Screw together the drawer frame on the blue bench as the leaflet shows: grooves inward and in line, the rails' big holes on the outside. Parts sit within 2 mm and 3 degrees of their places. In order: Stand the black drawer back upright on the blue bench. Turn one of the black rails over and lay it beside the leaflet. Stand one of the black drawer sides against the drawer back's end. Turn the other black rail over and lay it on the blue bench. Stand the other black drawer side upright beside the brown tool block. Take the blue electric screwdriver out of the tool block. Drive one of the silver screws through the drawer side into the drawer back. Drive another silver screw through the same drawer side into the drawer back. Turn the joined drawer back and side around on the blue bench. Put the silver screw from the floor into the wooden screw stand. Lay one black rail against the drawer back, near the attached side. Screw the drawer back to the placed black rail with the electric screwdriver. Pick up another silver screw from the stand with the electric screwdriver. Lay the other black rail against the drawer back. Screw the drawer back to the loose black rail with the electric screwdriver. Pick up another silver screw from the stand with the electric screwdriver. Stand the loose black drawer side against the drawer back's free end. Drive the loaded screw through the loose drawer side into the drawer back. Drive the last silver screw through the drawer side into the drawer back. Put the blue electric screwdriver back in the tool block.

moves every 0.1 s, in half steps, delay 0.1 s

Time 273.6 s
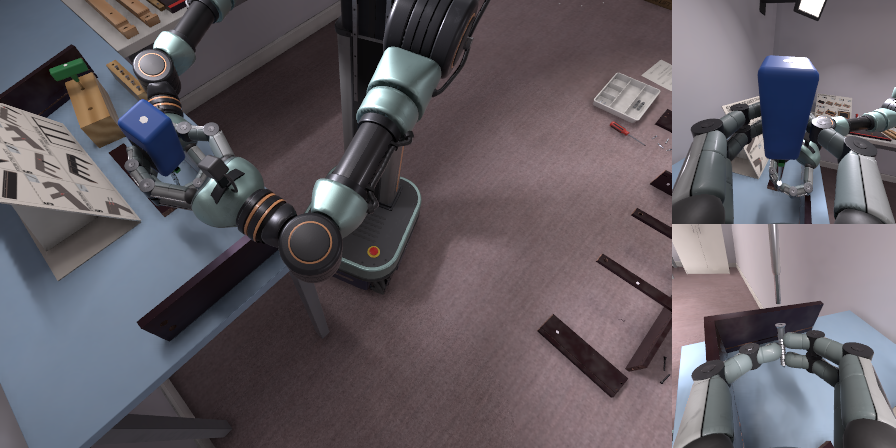C560 R426629343522536409407480469001t500489629i512507630m488507631e448586464 L441582329419483556558493582035t500526645i512474646m488474646e528571363

hold
hold
L503498503
R499498503
hold
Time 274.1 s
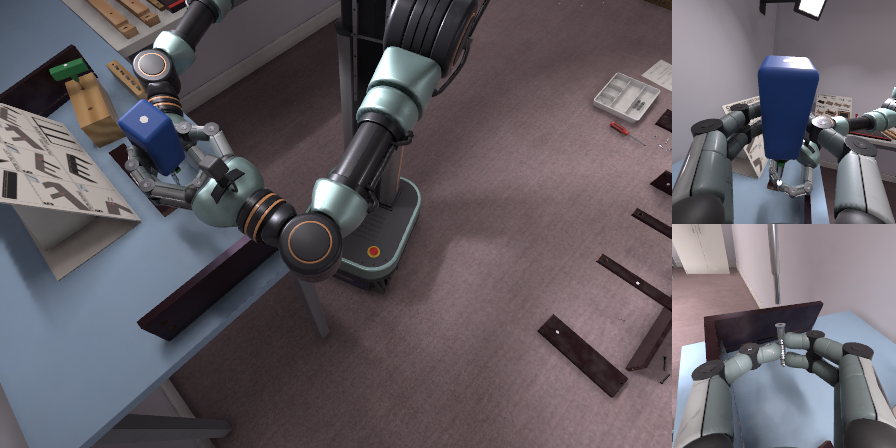C560 R426629343522536409407480469001t500489629i512507630m488507631e447586464 L442582329419483556558493582035t500526645i512474646m488474646e528571363

hold
hold
L497502505
L496508508
L495512510
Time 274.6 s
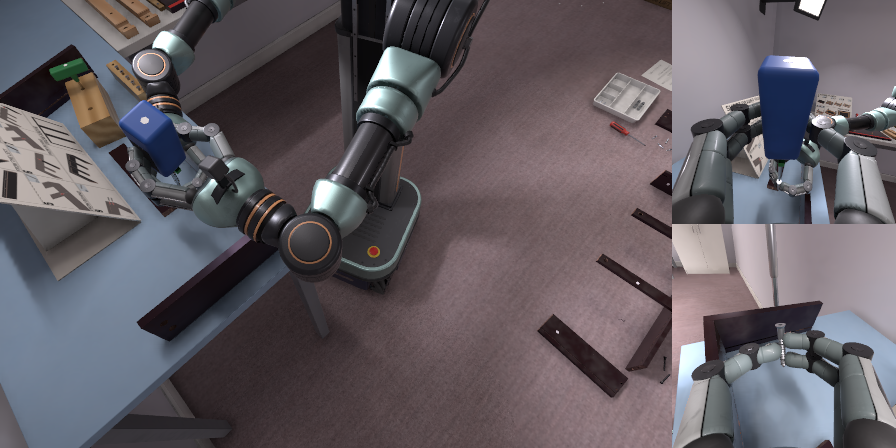C560 R426629343522536409407480469001t500489629i512507630m488507631e447586464 L441583330419483556558493582035t500526645i512474646m488474646e528571363

L496510508
Ri500498499m500497498 L498506507
L499502504
hold
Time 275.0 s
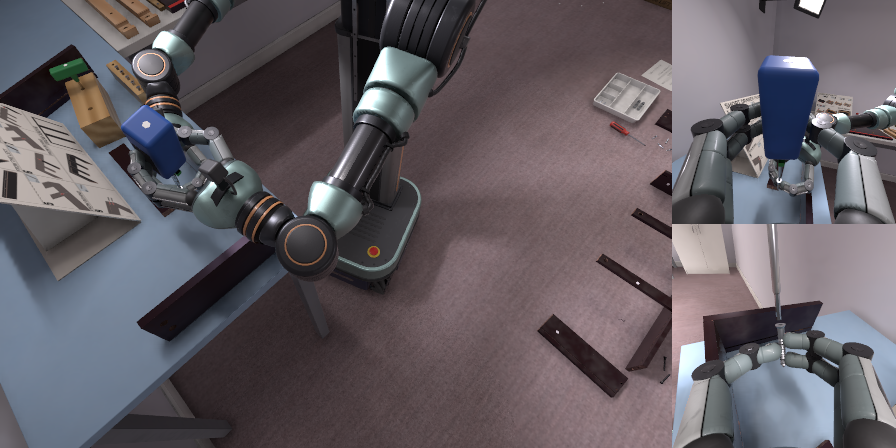C560 R425629343522536409407480469001t500489629i512507630m488507631e447586464 L440585331419483556558493581035t500526645i512474646m488474646e527571363

hold
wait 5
L501498502
hold
L501498502
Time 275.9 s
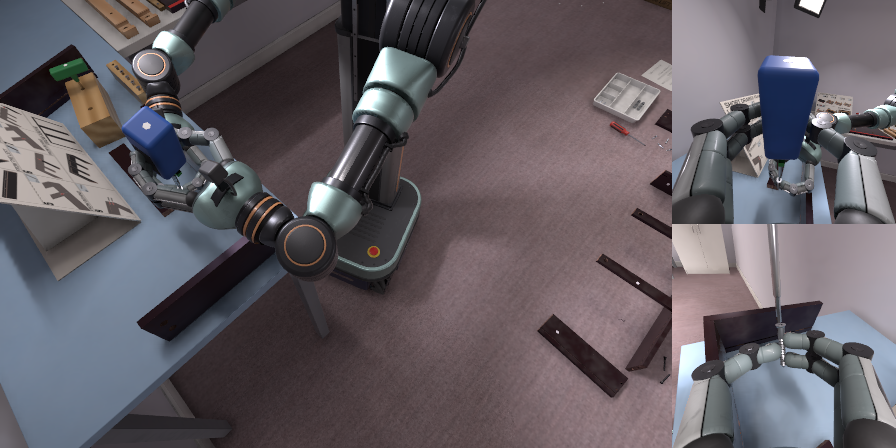C560 R426629343522536409407480469001t500489629i512507630m488507630e447586464 L440586331419483556558493581035t500526645i512474646m488474646e527571363

hold
hold
L501496504
Li500532487
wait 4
L501498504
L499500504
L499500504
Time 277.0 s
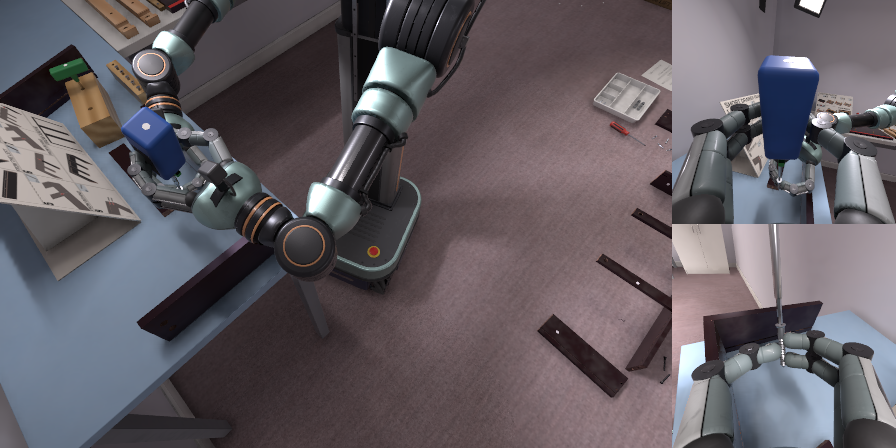C560 R426629343522536409407480469001t500489629i512507630m488507630e447586464 L440586331419483556558493582035t500526645i512474646m488474646e526570363

L501500504
hold
hold
hold
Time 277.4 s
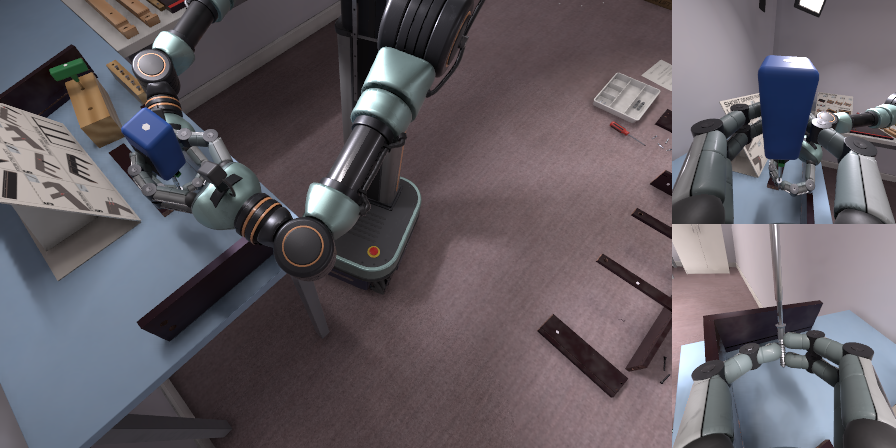C560 R425629343522536409407480469001t500489629i512507630m488507630e447586464 L439587331419483556558494582035t500526645i512474646m488474646e526570363

hold
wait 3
R503496501501494497500
R501496502503488497500
R501496502504484494500
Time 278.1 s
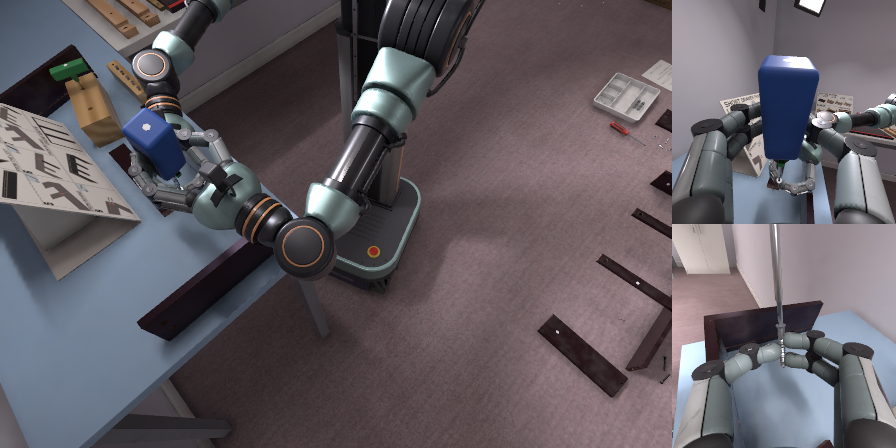C560 R426629343524536410407481468001t500489629i512507630m488507630e447586464 L439587331419483556558494582035t500526645i512474646m488474646e526570363

R500498500506480494500
R500498500506480494500
R500496500506478494500
R501496502506480494500
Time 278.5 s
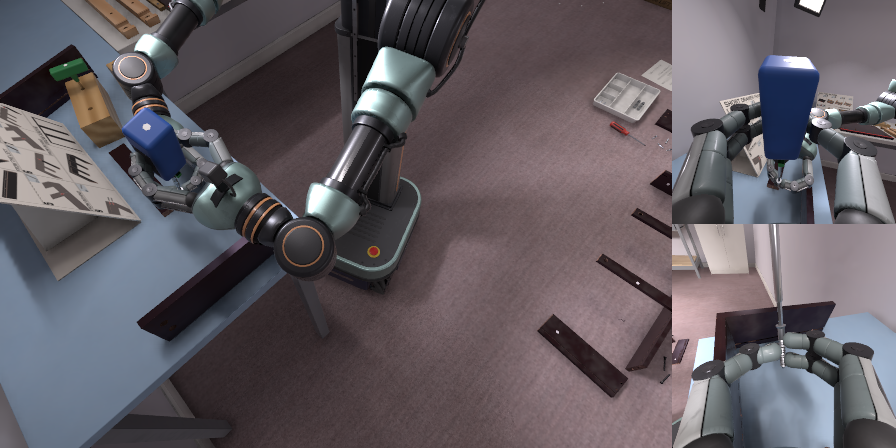C560 R426629343537538415412486455001t500489629i512507630m488507630e440586461 L439587331419483556558493582035t500526645i512474646m488474646e526570363

R501496502507482496500
R503498501507484496500
R503498501505484496500
R503496501503488497500
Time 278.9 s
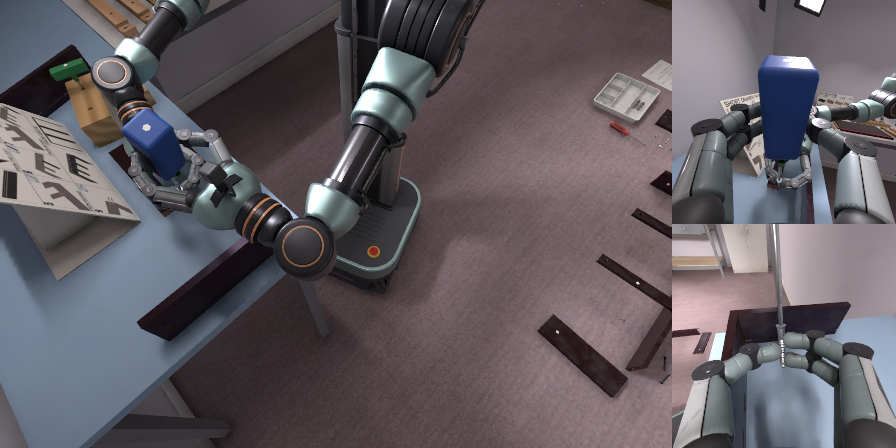C560 R426629343549540423418492443001t500489629i512507630m488507630e434585456 L439587331419483556558493582035t500526645i512474646m488474646e526570363

R501496502
hold
R503498501500498500500
hold
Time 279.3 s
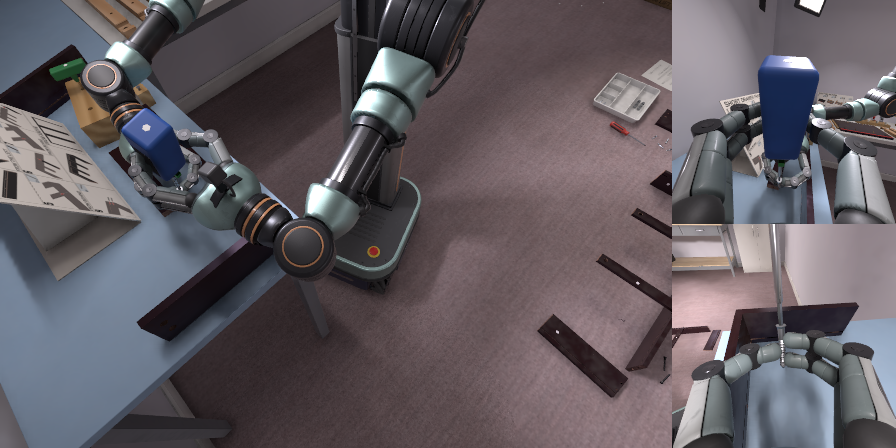C560 R426629343554541426421494439001t500489629i512507630m488507630e432585454 L439587331419483556558493582035t500526645i512474646m488474646e526570363

R503498501500500500500
hold
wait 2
Rt500502499i500499500m500499500
Rt500501500i500499500m500499500
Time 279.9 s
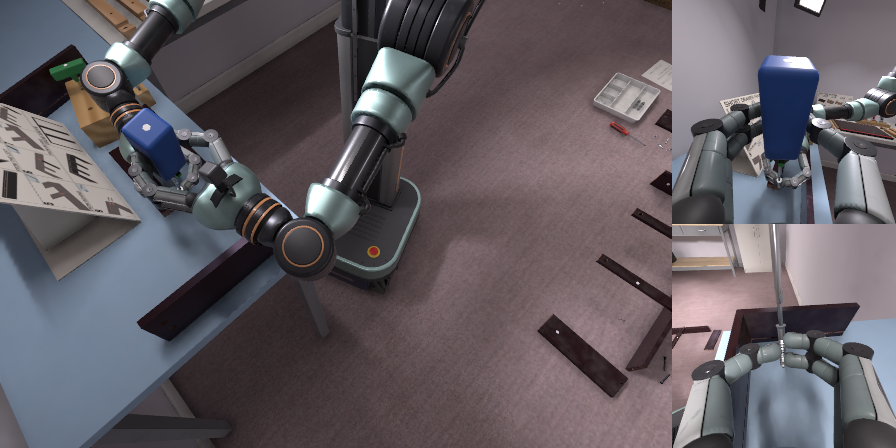C560 R426629343554541426421494439001t500489629i512507630m488507630e432585453 L439587331419483556558493582035t500526645i512474646m488474646e526570363

Rt500498500i500502500m500502500
Rt500497500i500503500m500503500
Rt500495500i500505500m500505500
Rt500489500i500512500m500512500
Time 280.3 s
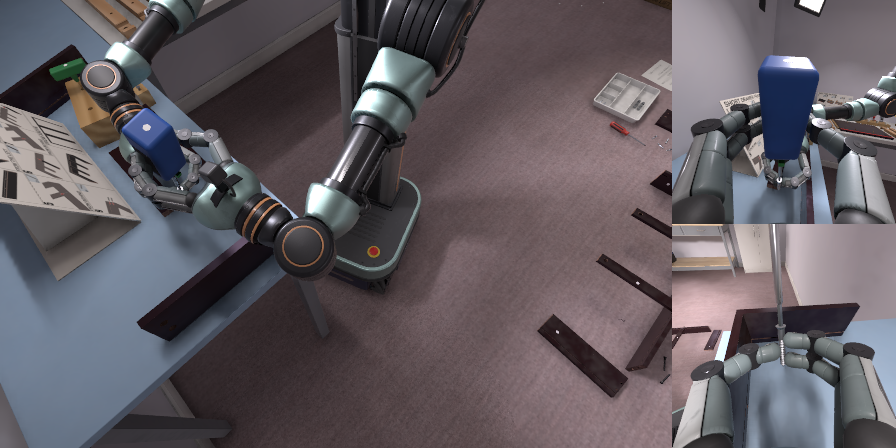C560 R426629343554541426421494439003t500488629i512508630m488508630e432585453 L439587331419483556558493582035t500526645i512474646m488474646e526570363

Rt500483501i500519500m500519500
Rt500485500i500518500m500518500
Rm500512500
hold
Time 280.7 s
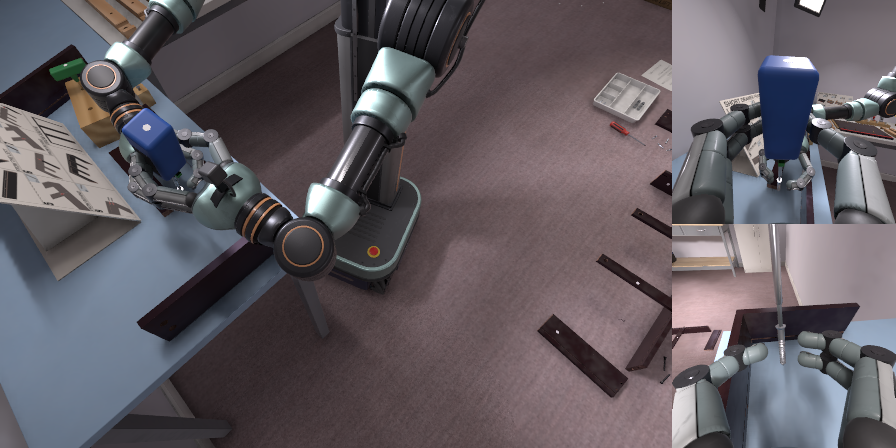C560 R426629343554541426421494439034t500473630i512524631m488524631e432585453 L439587331419483556558493581035t500526645i512474646m488474646e526570363

hold
hold
L503492501
L506486500
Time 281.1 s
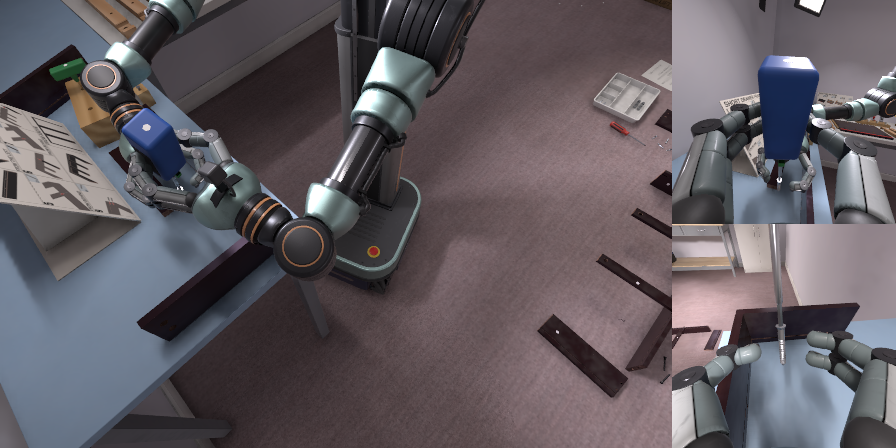C560 R426629343554541426421494439044t500469629i512530631m488530631e432585453 L439587331419483556558493581035t500526645i512474646m488474646e526570363

L510476497
L511468494
L512460492501500502500
L516454491
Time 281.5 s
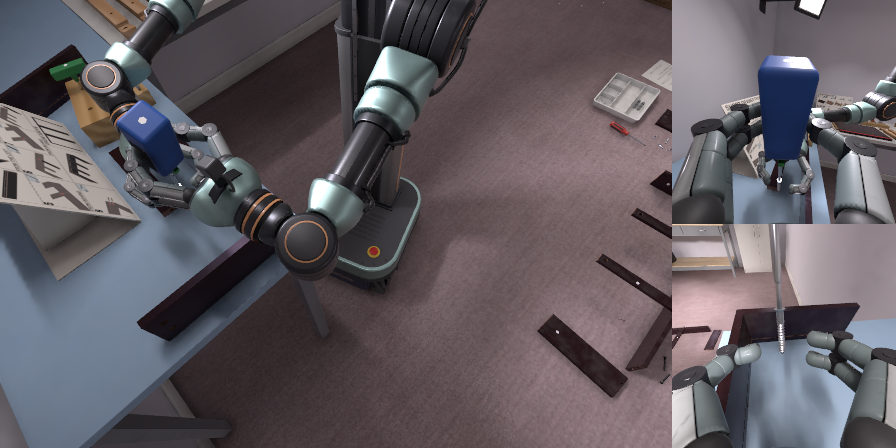C560 R426629343554541426421494439044t500469629i512530631m488530631e432585453 L441582330419483556558493582035t500526645i512474646m488474646e527571363

L517458488503500497500
R503498503 L519466488505498490500
R509496508504494505500 L518482486511498482500
R518496515508486512500 L520498485515498476500
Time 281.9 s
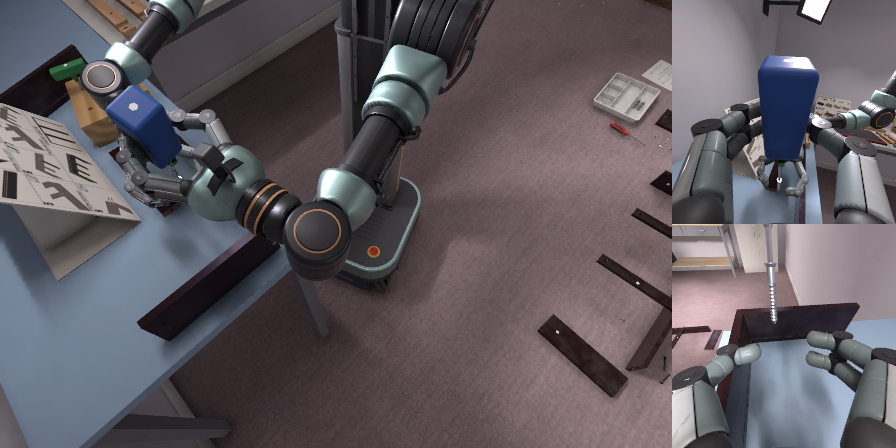C560 R426629343554541427422494438044t500469629i512530631m488530631e432585454 L444575327418485555556488582035t500526645i512474646m488474646e530572364

R528494527515476520500 L520518485519496469500
R529494539524470528500 L522532482523494461500
R520494550530470534500 L524542482528492457500
R508492556534474540500 L524546482529490455500
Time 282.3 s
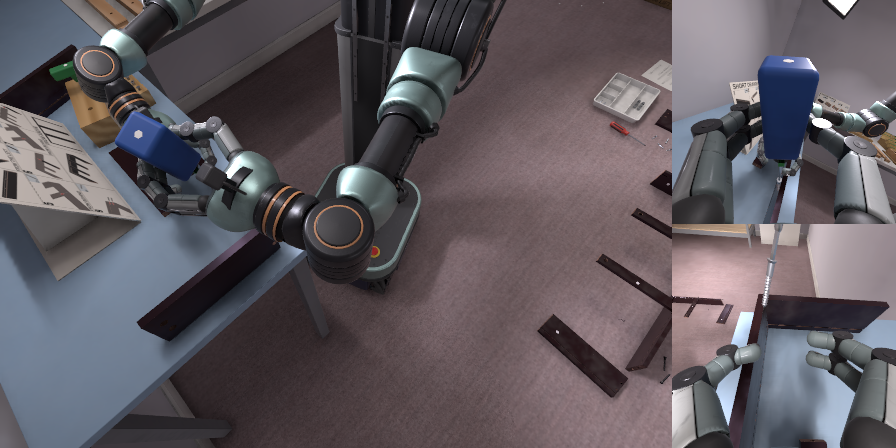C560 R431629349558559443435491425044t500469629i512530631m488530631e434585453 L448580323414498551548463580035t500526645i512474646m488474646e534574364

R491490562538482540500 L526548483529488455500
R474484563539490542500 L529546480529486455500
R460476565541500541500 L531546479530484457500
R455468567541508541500 L533544479528482457500
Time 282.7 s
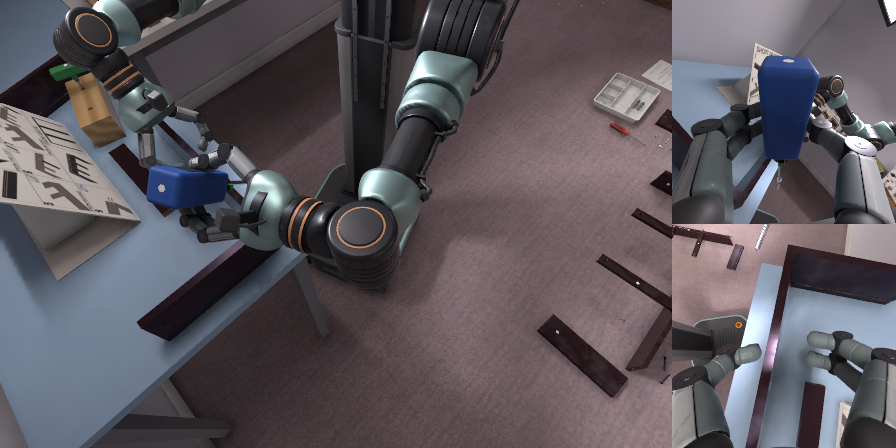C560 R427627363541585468445495416044t500469629i512530631m488530631e437586453 L453591318412516544524434572035t500526645i512474646m488474646e538575364

R448458574541516541500 L535544478529478459500
R451454575538522540500 L537542478529476459500
R457464569532526534500 L539542477529474459500
R466488557526524527500 L539540477528474462500
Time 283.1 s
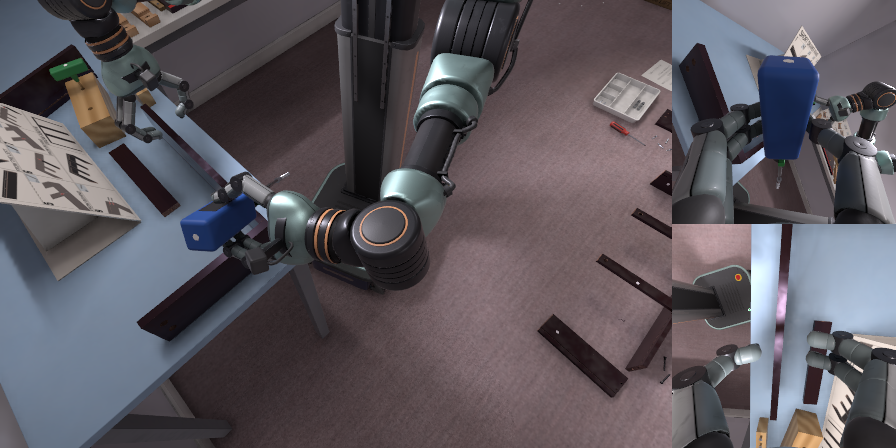C560 R416619378512599490436500424044t500469629i512530631m488530631e441586452 L460602313413534536492418557035t500526645i512474646m488474646e543576364

R478528541516516518500 L542540474526472464500
R490558520509508510500 L542538474526470464500
R497562509 L546536474526466464500
R499548504 L548534474524464465500
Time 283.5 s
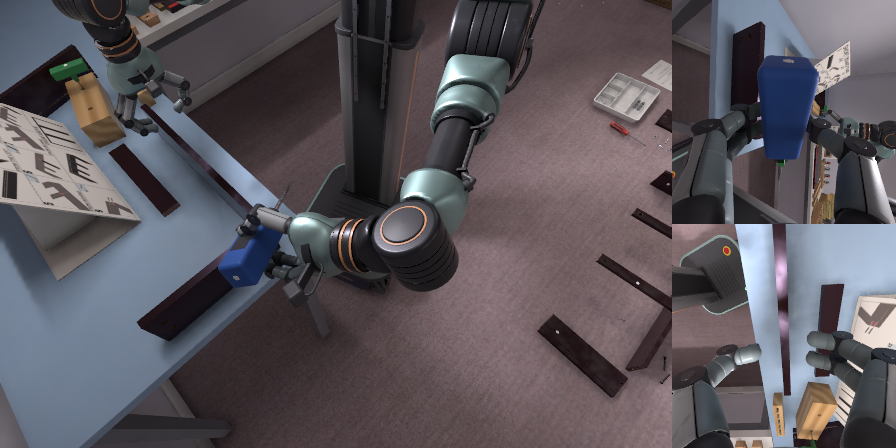C560 R412626385500600500428501431044t500469629i512530631m488530631e445586454 L469611307418551526459416535035t500526645i512474646m488474646e548577365

R501524502 L550532473523464467500
L552530473524462469500
L552528473522460470500
L556526471520458470500
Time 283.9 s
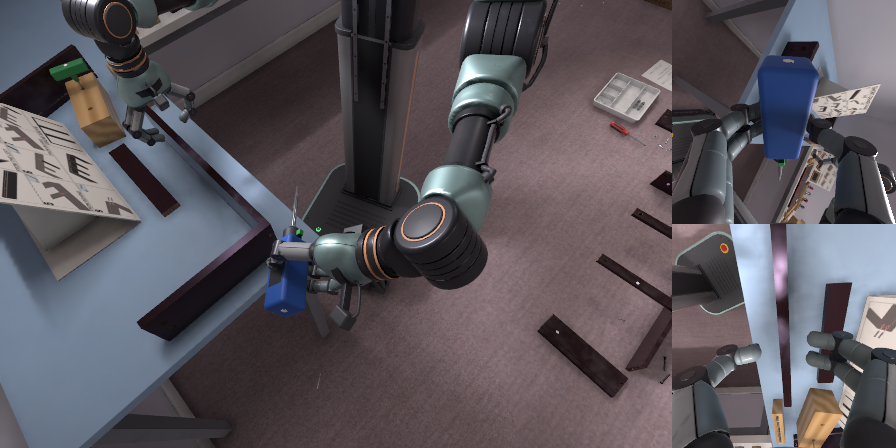C560 R411631385500600500428500431044t500469629i512530631m488530631e446586455 L479619300426565515435424506035t500526645i512474646m488474646e553578365

L555524469519456473500
L558522471517454475500
L560520470515454476500
L562516470513454477500
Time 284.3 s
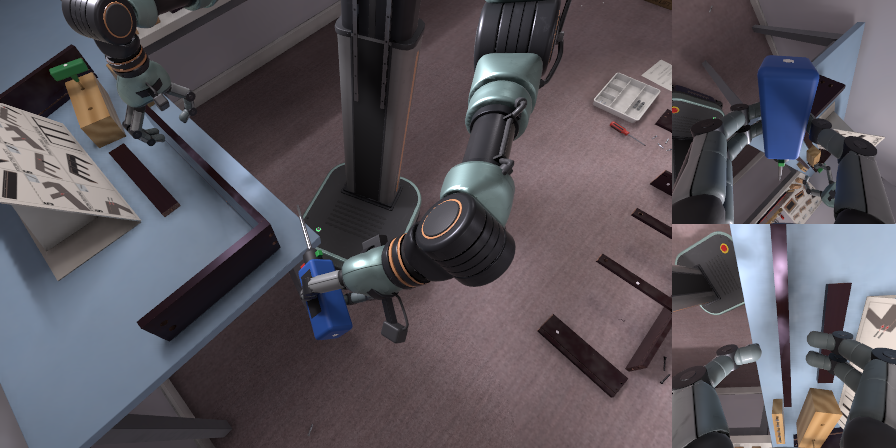C560 R412631385500600500428500431044t500469629i512530631m488530631e446587455 L491625293436577503425439474035t500526645i512474646m488474646e558578366

L558518473512454479500
L551524477509458482500
L542534480506466487500
L533544485505474490500
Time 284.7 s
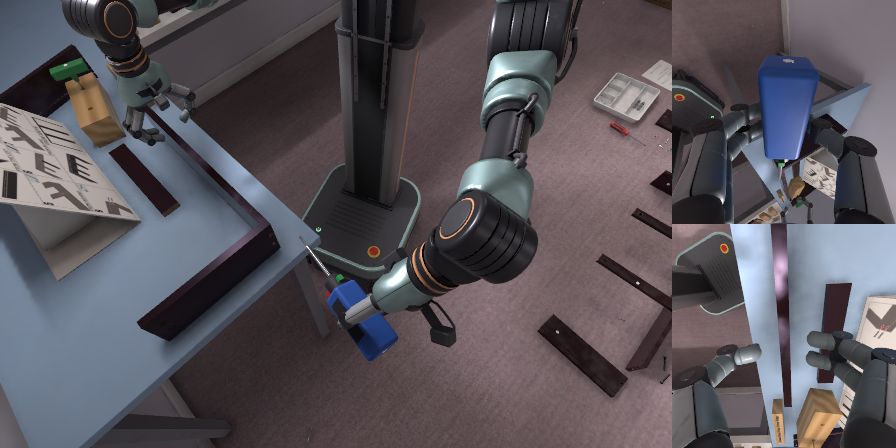C560 R412631385500600500428500431044t500469629i512530631m488530631e446587455 L503630287449586491430453447035t500526645i512474646m488474646e562578366

L516552497502482493500
L502552506501490496500
L490546516
L485534519
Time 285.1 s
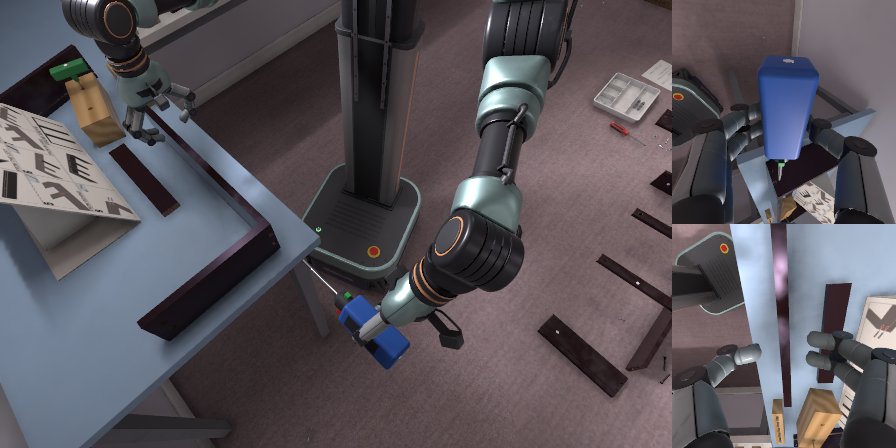C560 R412631385500600500428500431044t500469629i512530631m488530631e446587455 L506642286454588488434457438035t500526645i512474646m488474646e561579367

L482520523
L482508523
L485500519
L490498516
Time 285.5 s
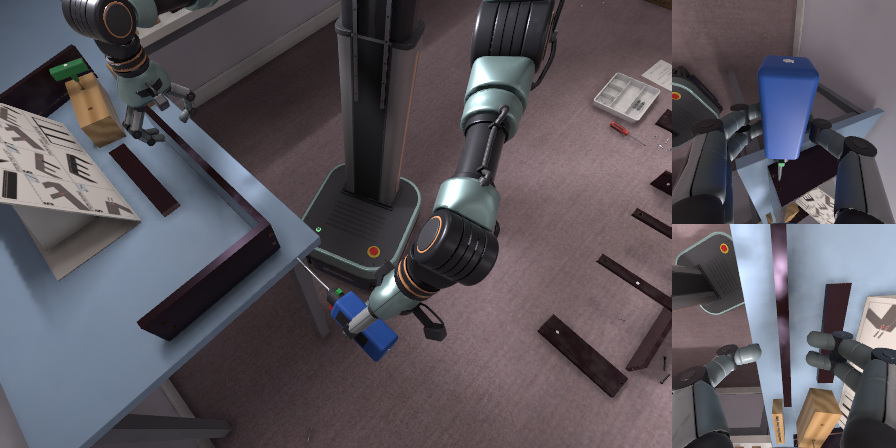C560 R412631385500600500428500431044t500469629i512530631m488530631e446587455 L502646290454588488434457438035t500526645i512474646m488474646e558580370

hold
hold
hold
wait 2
L499494503
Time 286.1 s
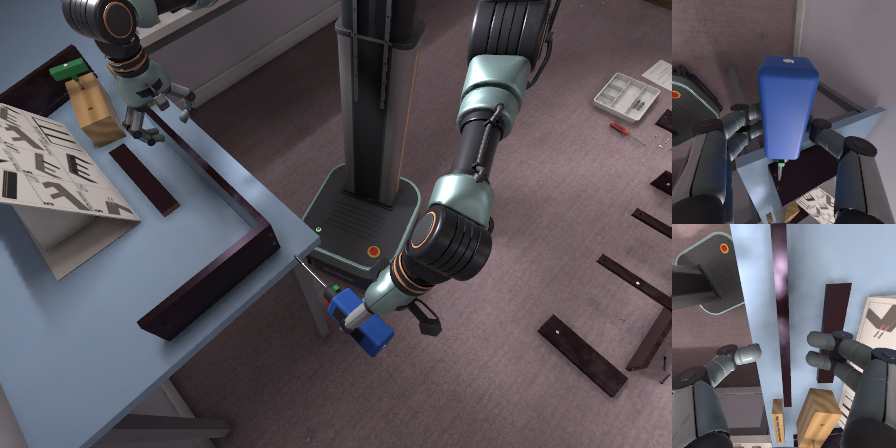C560 R412631385500600500428500431044t500469629i512530631m488530631e446587455 L501647291454588488434457438035t500526645i512474646m488474646e557581372

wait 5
L499496503
hold
hold
hold
R501512502t500504500i500499500m500498500
R501528502t500511497i500493498m500493498
R501552504t500504499i500498499m500498499
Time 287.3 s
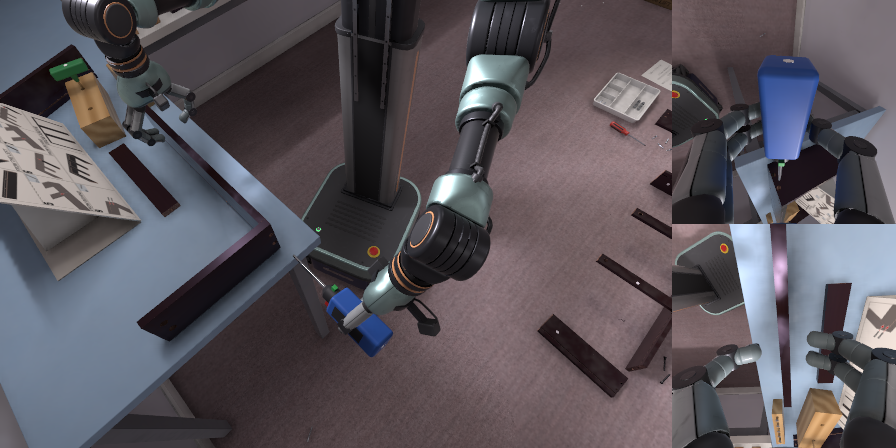C560 R412632385500600500428500431043t500469629i512530631m488530631e446587455 L501647291454588488434457439035t500526645i512474646m488474646e557581371

R501568504498502501500t500509497i500492498m500492498
R501578504t500496501i500501501m500500501
R501576502t500502499i500496499m500495499
R500570500t500495502i500502501m500503501
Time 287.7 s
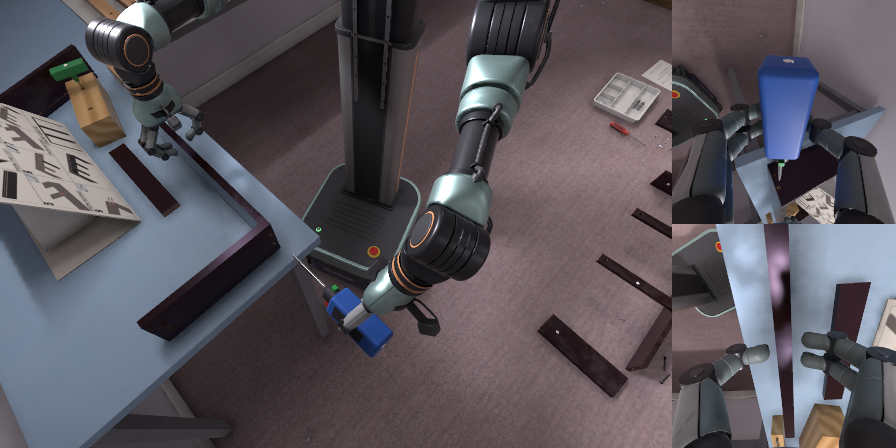C560 R412645385500600500427500431029t500477627i512524629m488524629e447587456 L501647291454588488434457439035t500526645i512474646m488474646e557581371

R500562500i500501501m500502501
R501548502
R501538504
R501524502
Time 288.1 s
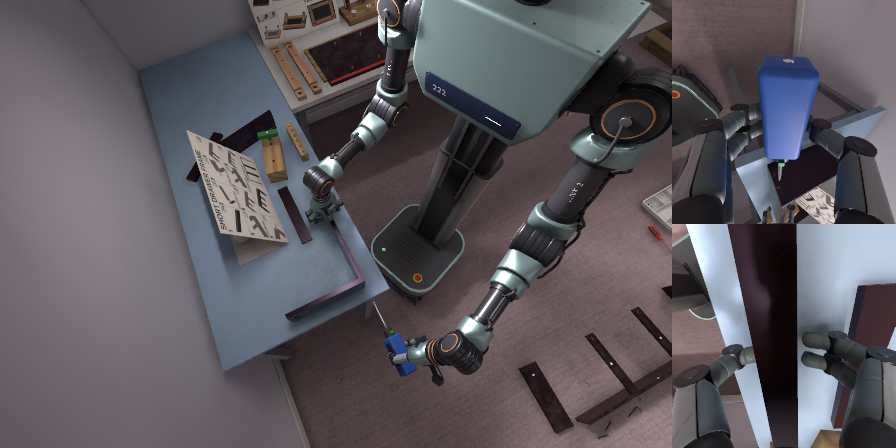C566 R473755373500600500409500458035t500473629i512525630m488525630e528683429 L528743257452588503418457463035t500526645i512474646m488474646e606678315

R501512502
hold
hold
Rt500506500i500496500m500496500
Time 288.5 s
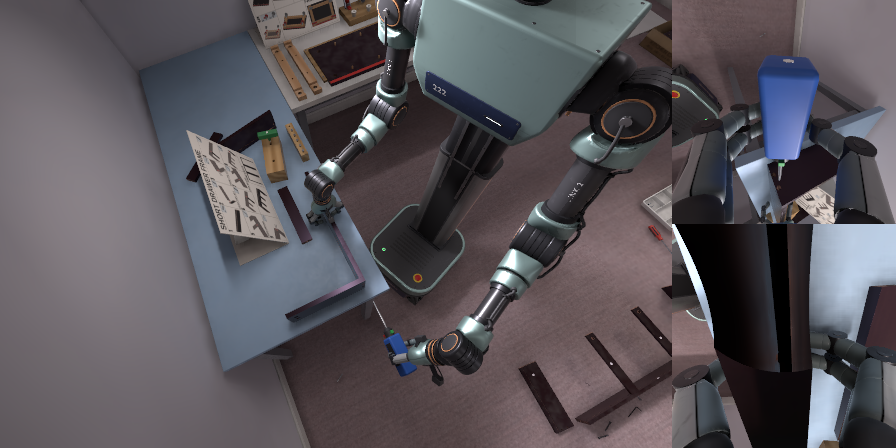C566 R473759373500600500409500458036t500473629i512526630m488525631e528683429 L528743257452588503418457463035t500526645i512474646m488474646e606677315

Ri500495500m500495500 L500496503
Rt500506500m500495500
Ri500495500m500495500
Ri500495500m500495500
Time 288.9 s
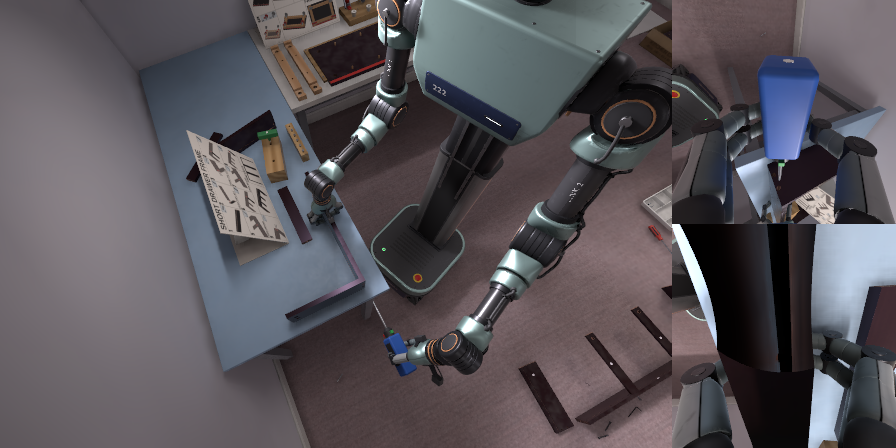C566 R473759373500600500409500458025t500479629i512521630m488521631e528683429 L528744257452588503418457463035t500526645i512474646m488474646e606678315

Rt500502500i500495500m500495500
Rt500502500i500495500m500495500
Rt500503500i500495500m500495500
Rt500504500i500495500m500495500
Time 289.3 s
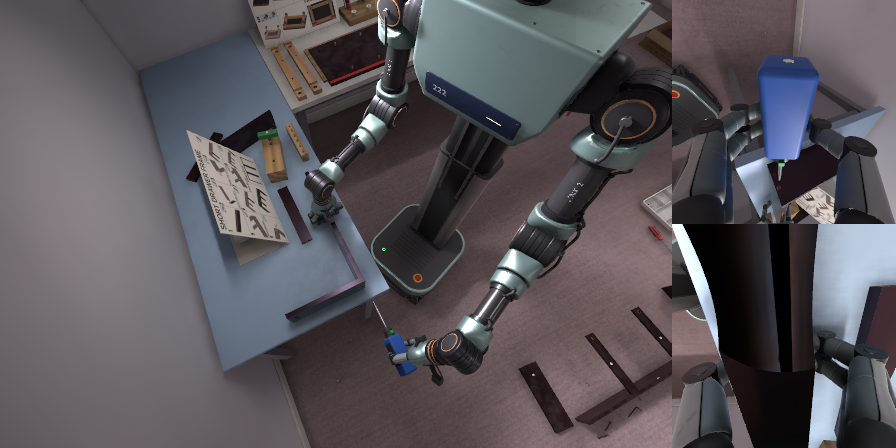C566 R473759373500600500409500458018t500480630i512516630m488516631e528683429 L528743257452588503418457463035t500526645i512474646m488474646e606678315

Rt500504500i500495500m500499500
Rt500504500i500495500m500501500
Rt500503497i500497498m500496498
Rt500512491i500490493m500488493
Rt500520485i500483488m500482489
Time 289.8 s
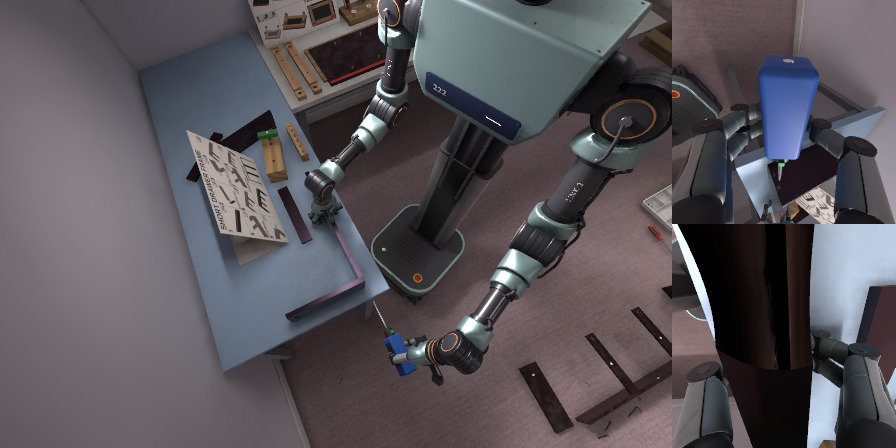C566 R473759374500600500409500458012t500484630i512512631m488514631e528683429 L528743257452588503418457463035t500526645i512474646m488474646e606678315

Rt500521484i500482488m500482489
Rt500522484i500481488m500481489
Rt500522484
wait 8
R501502502
R502506503500500497500
R504512505502500496500
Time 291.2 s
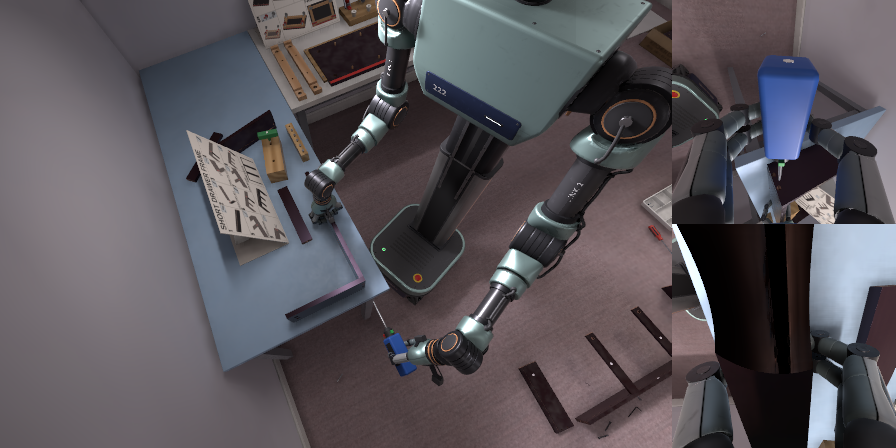C566 R473759373500600500409500458009t500485629i512511630m488511630e528683429 L528743257452588503418457463035t500526645i512474646m488474646e606678315

R506520508 Lt500462481i500532486m500533485
R507528510502500496500
R508534511
R509538513504500495500
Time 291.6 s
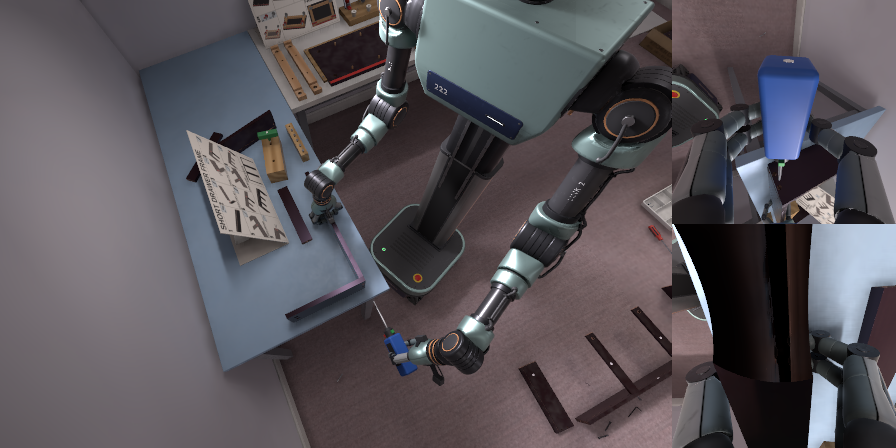C566 R473759373500600500409500458009t500485628i512511630m488511630e527683428 L528743257452588503418456463035t500526645i512474646m488474646e606677315

hold
R509538513
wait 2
R508532511t500512493i500489495m500489495
R507524510502500496500t500499500i500499500m500499500
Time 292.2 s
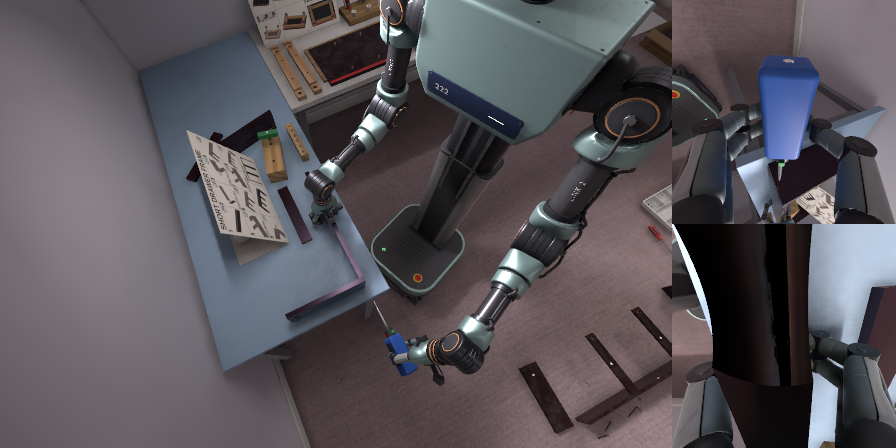C566 R473759373500600500409500458009t500485628i512511630m488512630e527683428 L528743257452588503418456463035t500526645i512474646m488474646e606677315

R505518506t500498500i500501500m500501500
R502510506t500497500i500503500m500503500
R501504504500500497500t500497500i500504500m500504500
R500500503500500500500t500492501i500509500m500509500
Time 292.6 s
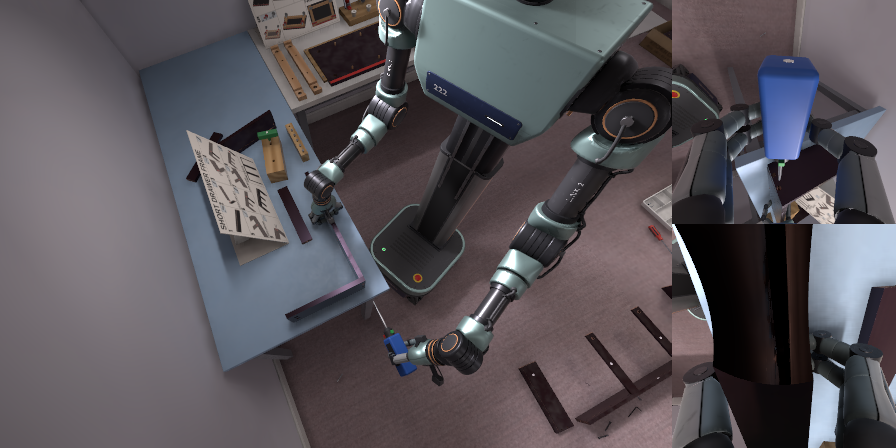C566 R473759373501600500409501458013t500483628i512513630m488513630e527684428 L528744257452588503418457463035t500526645i512474646m488474646e606678315

R501500502t500488501i500512500m500512500
Rt500492501
hold
Ri500502501m500502501
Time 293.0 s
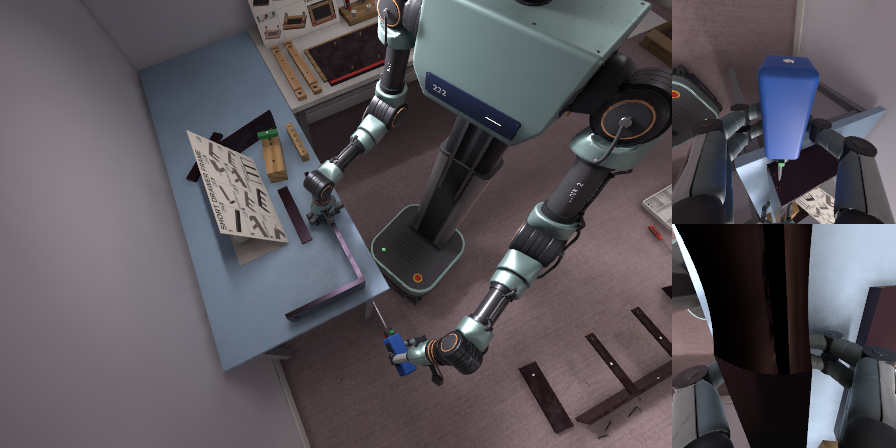C566 R473759373501600500409501458033t500473629i512524630m488524630e527684428 L528743257452588503418457463035t500526645i512474646m488474646e606678315

hold
Rt500501500
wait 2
R500488503 L491486504494508505500
R500472503 L479472505487518509500
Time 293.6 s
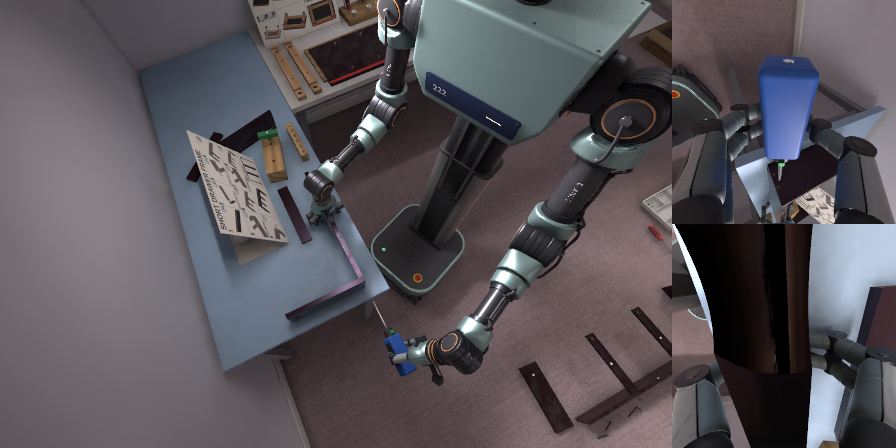C566 R473759373501600500409501458035t500473629i512526631m488526631e527683428 L528743257452588503418456463035t500526645i512474646m488474646e606678315

R501448502 L462452508476530518500
R501426502 L448436511465542523500
R502412503 L442422516456550528500
R501408502497500500500 L440416517453552530500
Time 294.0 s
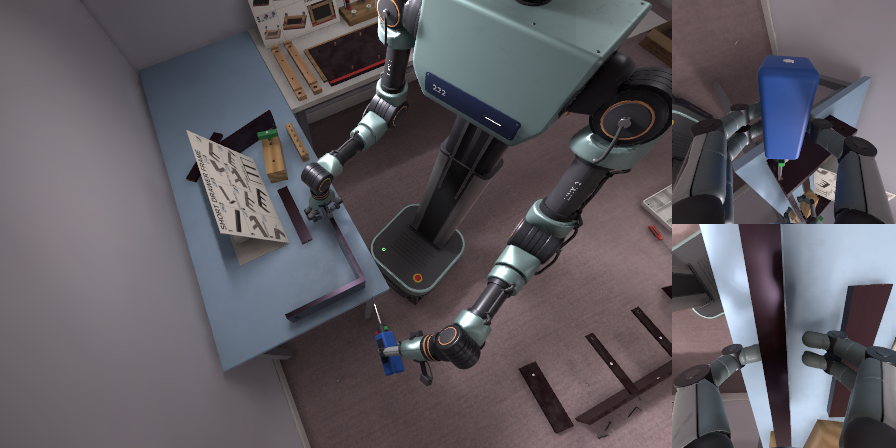C566 R473747373501600500409501458035t500473629i512526631m488526631e528683430 L518733258441581499419441493035t500526645i512474646m488474646e606678317

R501406492492500503500 L443410520448550531500
R500408480486498505500 L447408519447546529500
R501406464478496507500 L454404522444544529500
R502406452470494510500 L457400522441542528500
